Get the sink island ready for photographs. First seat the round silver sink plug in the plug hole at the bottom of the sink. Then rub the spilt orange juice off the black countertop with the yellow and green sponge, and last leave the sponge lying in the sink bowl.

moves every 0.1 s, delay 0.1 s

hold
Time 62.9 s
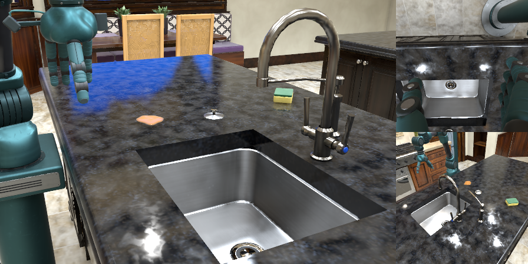C521 R442547433500600500458500591126t500424645i535574647m512574647r488574647l465574647

Ri500503499l500503499
Ri500511495l500511495
Ri500517491l500517491
Ri500520489l500520489
hold
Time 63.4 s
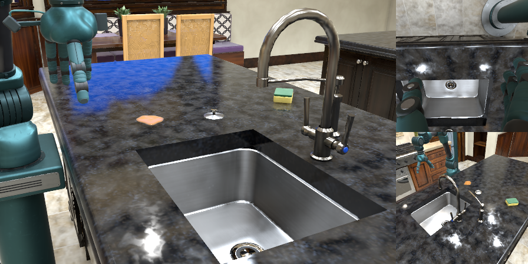C521 R442547433500600500458500591126t500424645i535589640m512574647r488574647l465589640

Ri500513491l500513491
Ri500507494l500507494
hold
Ri500504496l500504496
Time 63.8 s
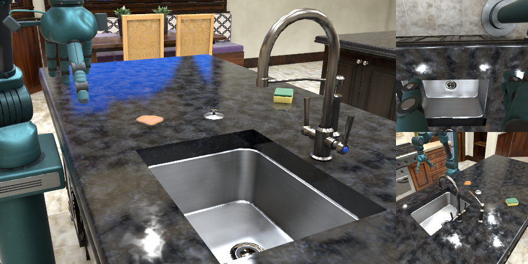C521 R442547433500600500458500591126t500424644i535599632m512574647r488574647l465599632

R504502507500499500500t500504500m500496500r500496500
R511505518500496500500t500507500m500493500r500493500
R520508533500494500500t500510500m500490500r500490500
R526510544499494499500t500511500m500490500r500490500
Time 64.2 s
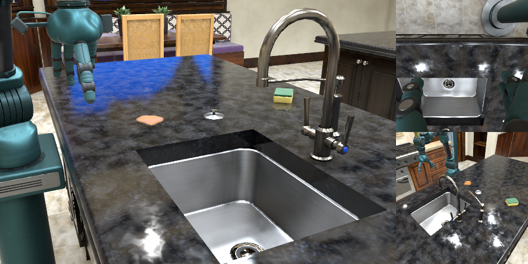C521 R445548437500600500455500590122t500428645i535599633m512568647r488568647l465599633

R531512554499496498500t500510499m500489499r500489499
R533512558499499497500t500508499m500489499r500489499
R535513559499502496500t500507500m500489500r500489500
R535513561499505495500t500506500m500490500r500490500
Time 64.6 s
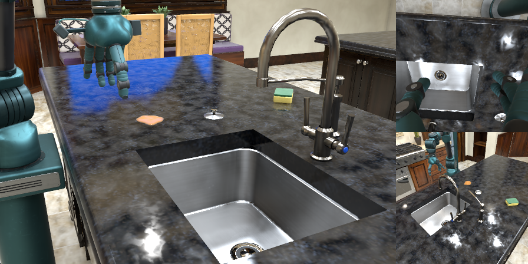C521 R459553461503600498453504588096t500439645i535599633m512553646r488553646l465599633

R534513560499508495500t500507499m500489500r500489500
R535512561500510494500t500508499m500488500r500488500
R535513561501511493500t500509499m500488500r500488500
R535513561502512493500t500510500m500488500r500488500
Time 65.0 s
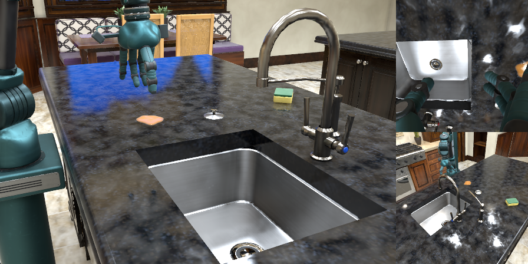C521 R473558485510599495464508593076t500446644i535599633m512541647r488541647l465599633

R534513559503512493500t500510500m500488500r500488500
R536514560504512493500t500511500m500488500r500488500
R535514559505511493500t500511500m500495500r500495500
R535515559505510494500t500510500m500495500r500495500
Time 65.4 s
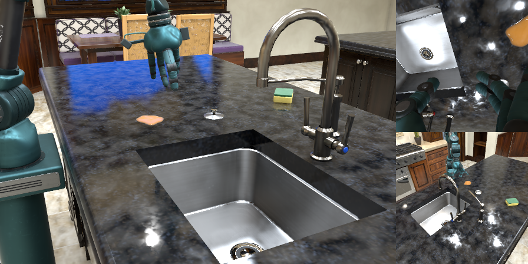C521 R487564508518598497481507598054t500456644i535599633m512528647r488528647l465599633

R535516559505508494500t500511500m500497500r500497500
R536517558505506495500t500512500
R535518556504504496500t500512500
R533520551503501497500t500504499i500503497m500496499r500496499l500503497
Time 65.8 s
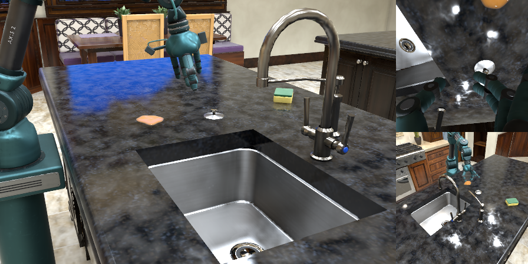C521 R499569529523597500489502599042t500465645i535599633m512525647r488525647l465599633

R528520541503499498500t500513497i500501499m500489497r500489497l500501499
R521520529502498499500t500502500i500504496m500501500r500501500l500504496
R513514516t500504499m500499500r500499500
R506507507t500500501i500504496m500506502r500506502l500504496
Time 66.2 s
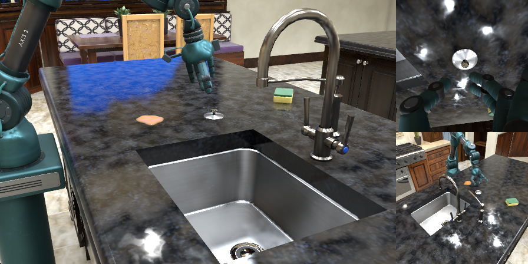C521 R509578544525597503488500599031t500473644i535598634m512522646r488522646l465598634

hold
hold
hold
hold
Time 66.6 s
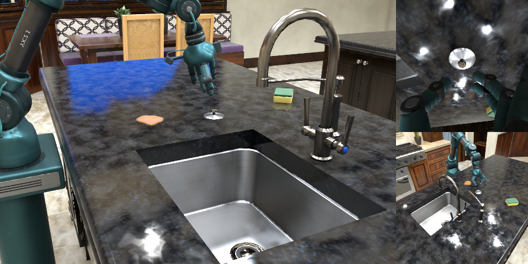C521 R510578545526597503488500599034t500473644i535597634m512525647r488525647l465597634

R502507500t500502500i500505495m500498500r500498500l500506495
R503515500500499500500m500497499r500497499l500505495
R505523500t500507498i500503497m500494498r500494498l500503498
R506526500t500501500i500505495m500499500r500499500l500503497
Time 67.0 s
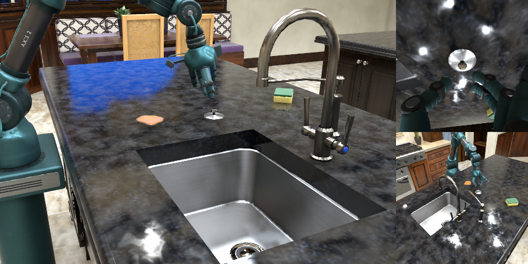C521 R511582545526597503488500599031t500474644i535597634m512523646r488523646l465600631

R507527501i500504497l500502498
R507525501t500499501
R505520501
R504515500i500503497
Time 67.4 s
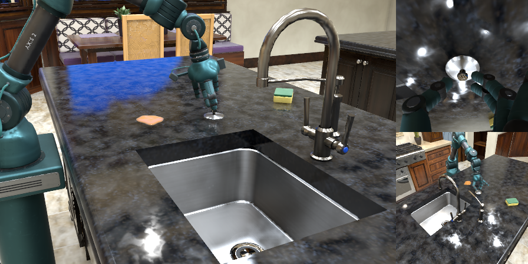C521 R514593545525597503487500599029t500475644i535600631m512522647r488522647l465602629

R502508500
R501503500
hold
hold
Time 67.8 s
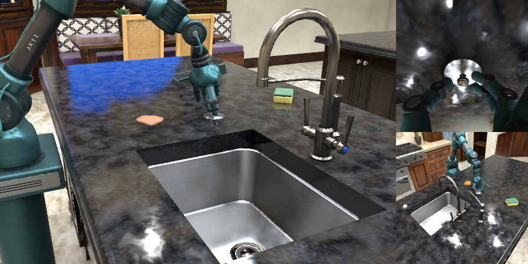C521 R514595545525597503487500599030t500475644i535602630m512522647r488522647l465603629

Rt500504500m500496500r500496500
Rt500505500m500495500r500495500
Rt500505500m500495500r500495500
Rt500505500m500495500r500495500
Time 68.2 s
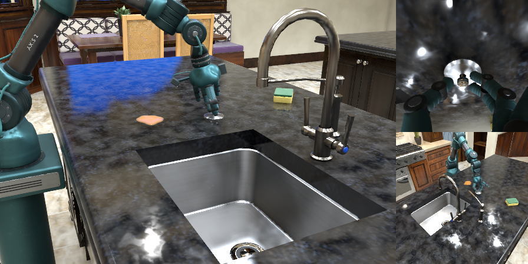C521 R514595545526597503487500599024t500477644i535602629m512519647r488519647l465603629

Rt500505500m500495500r500495500
Rt500505500m500495500r500495500
Rt500505500m500495500r500495500
Rt500505500m500495500r500495500
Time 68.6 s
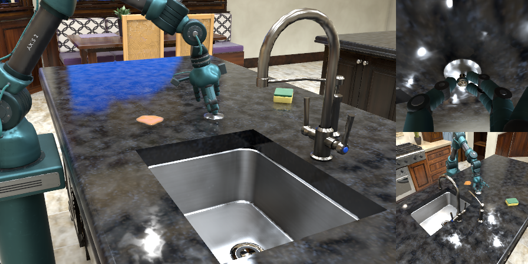C521 R514595545526597503487500599014t500482645i535602629m512514647r488514647l465603629

Rt500503499m500497499r500497499l500499501
Rt500508497i500496504m500493497r500493497l500496503
Rt500514494i500494505m500489495r500489495l500494505
Rt500515493i500494505m500489495r500489495l500494505
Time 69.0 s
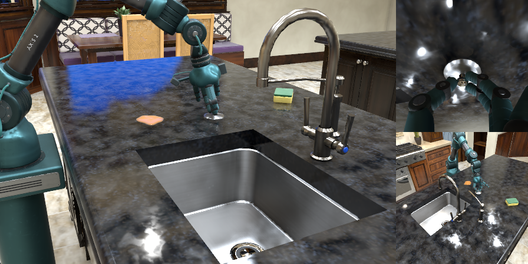C521 R514595545526597503487500599011t500483645i535600631m512513647r488513647l465600631

Rt500516493i500494505m500488495r500488495l500494505
Ri500494505l500494505
Rt500515494i500493505l500493505
Rl500493504
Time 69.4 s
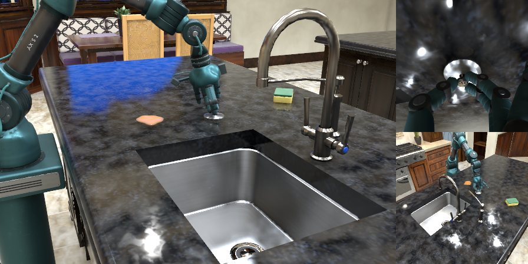C521 R514595545525597503487500599010t500484644i535593637m512512646r488512646l465593637

Rl500493504
R500499499i500495503l500493504
R498492494500501500500i500494503l500493504
R496483485500503500500l500493504
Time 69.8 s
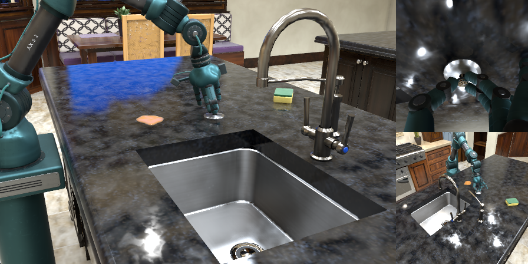C521 R514594544525597503488500599010t500484644i535587641m512512646r488512646l465585642

R497478469500506499500i500496502l500493503
R499478454500509500500i500495502
R501482441500511500500
R503486435500513500500i500495502
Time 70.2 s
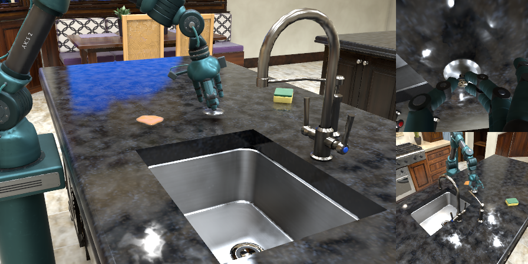C521 R513585528526597501499500600010t500484644i535581644m512512646r488512646l465578645

R505491432500514500500
R507495432500514500500
R508501431500513500500
R508505431499513500500
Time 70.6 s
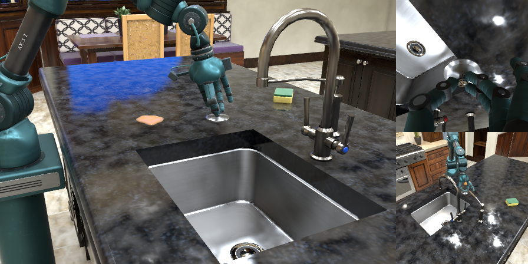C521 R516583501526597496517499599010t500484644i535578645m512512646r488512646l465577645

R509512432499512500500
R510520435500511500500
R511530439500510500500
R512538444499508500500
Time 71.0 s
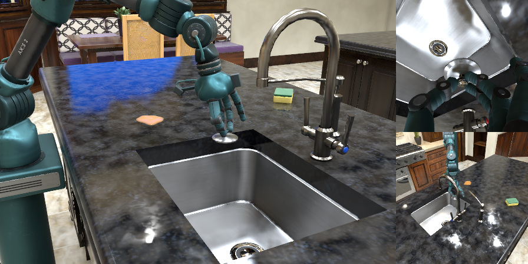C521 R519589478525597493530499595010t500484644i535578645m512512646r488512646l465577645

R512547453499506500500
R512553459499505500500
R512559465500504499500
R513561471500503499500
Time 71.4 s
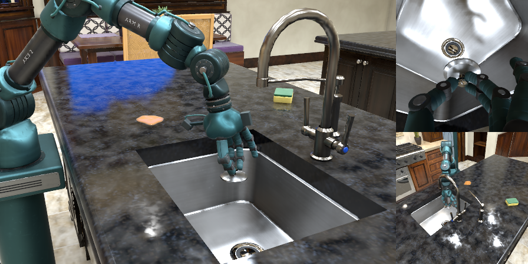C521 R524611458524597491539500592010t500484644i535578645m512512646r488512646l465577645

R512560476
R512555482499501500500
R510545486
R509533493500501499500
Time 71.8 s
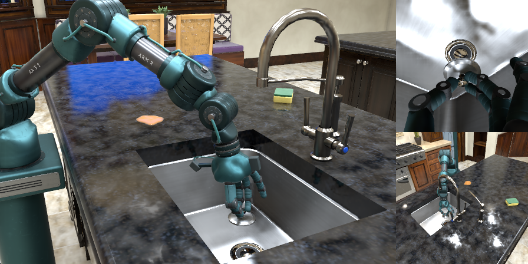C521 R528631450523597490541500591010t500484644i535578645m512512646r488512646l465577645

R505517497
hold
R501500500
hold
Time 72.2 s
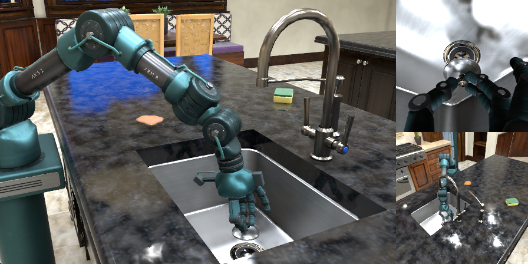C521 R530637449524597490542499591010t500484644i535578645m512512646r488512646l465577645

hold
R502507499
R504515499
R505524498
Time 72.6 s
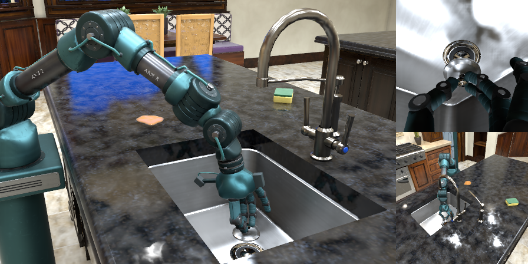C521 R531640448524597490542499591010t500484644i535578645m512512646r488512646l465577645

R505526498
R504526498
R503522499
R501517500
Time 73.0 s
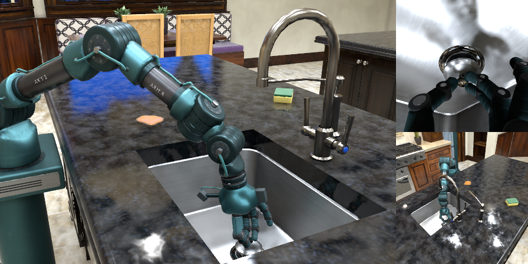C521 R532650448524597490542499591010t500484644i535578645m512512646r488512646l465577645

R500512500
hold
hold
hold
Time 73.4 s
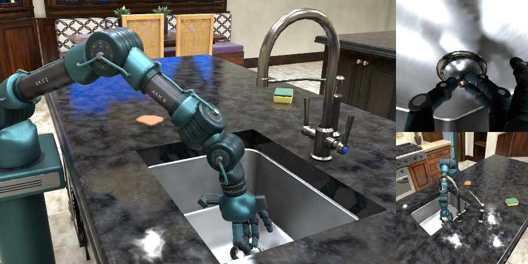C521 R533652448524596490541499591010t500484644i535578645m512512646r488512646l465577645

Rt500511496m500491497r500491497
Rt500504499m500497499r500497499
R500500500t500499500m500501500r500501500
hold
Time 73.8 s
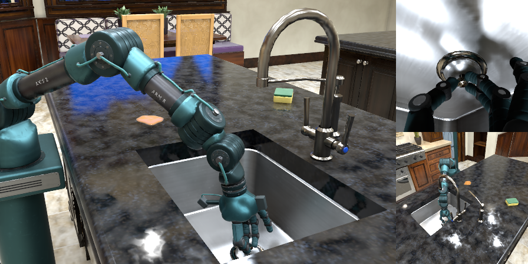C521 R533652448524596490542499591012t500483644i535578645m512513647r488513647l465577645

R500499500t500499500m500501500r500501500
R499497500t500499500
R498489501t500497500i500502499m500503500r500503500l500502499
R497479503t500493500i500509495m500508500r500508500l500509496
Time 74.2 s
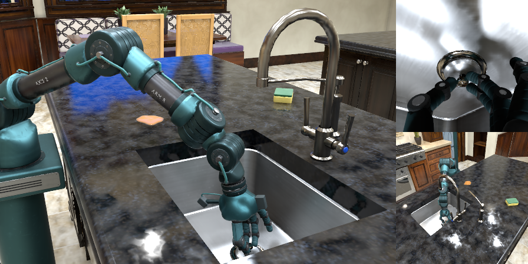C521 R532651448524597490541499591015t500482645i535578645m512515647r488515647l465577645

R493466508500502499500t500489499i500516491m500511499r500511499l500513493
R489454514501504498500t500488500i500517490m500512500r500512500l500517490
R485445522502507497500t500487500m500512500r500512500l500516489
R483442527503509496500t500487500i500509493m500512500r500512500l500512491
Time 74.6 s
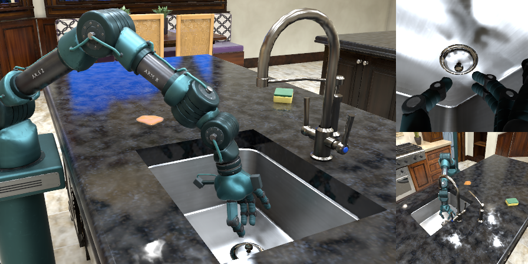C521 R528634453526596490546497589037t500471644i535595635m512527646r488527647l465594636

R481441532504513495500t500486500i500507494m500512500r500512500l500508494
R480442535506516494500t500486500m500512500r500512500
R481443539508518492500t500486500i500504497m500512500r500512500
R481447540509520491500t500486500m500512500r500512500
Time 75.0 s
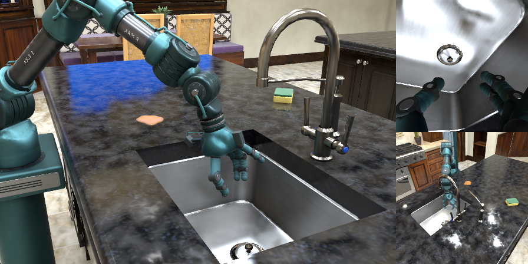C521 R522614464532594490560488579061t500460645i535601630m512539647r488539647l465602629

R481450546511521491500t500485500m500513500r500512500
R481455550513522491500t500485500m500513500r500512500
R482460554516522492500t500485500m500512500r500512500
R484464557518522492500t500485500m500511500r500512500
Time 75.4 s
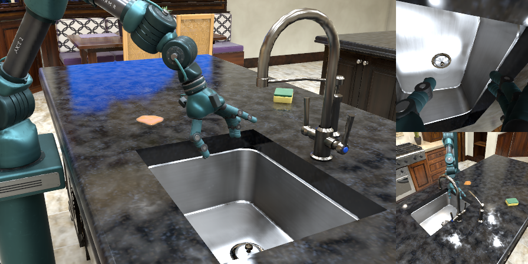C521 R515595483542591494577469556090t500446645i535603629m512554647r488553647l465602630

R491469561520522493500t500490500m500508500
R498472563521522494500
R507477564522521496500t500498499
R515481564523521497500
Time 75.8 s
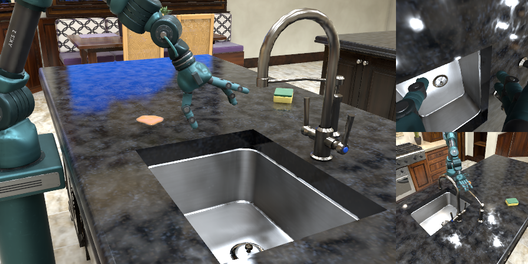C521 R512581510550586505585450515109t500435645i535603629m512563647r488563647l465602630

R524486562524520499500
R530488561524520500500
R537492559524519502500
R541494557523519503500
